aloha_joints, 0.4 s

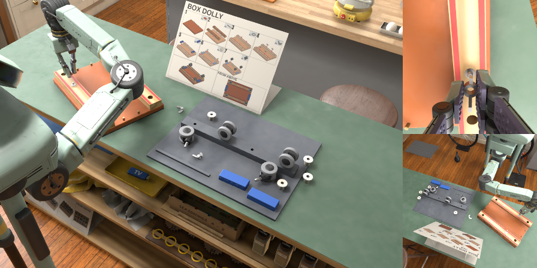R joints 1 104 -74 89 -76 106 -163, 595 373 997, -1 0 -100, -97 26 1, 13. Torso joints 619. Base. Camera -69 -778 1894, 56 45 -69, 65 -76 2
[0.015, 1.812, -1.283, 1.549, -1.320, 1.854, -2.845, 0.11, 0.619, 0.000, 0.000, 0.000]

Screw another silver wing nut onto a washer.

[0.022, 1.800, -1.290, 1.565, -1.328, 1.841, -2.842, 0.00, 0.619, 0.000, 0.000, 0.000]
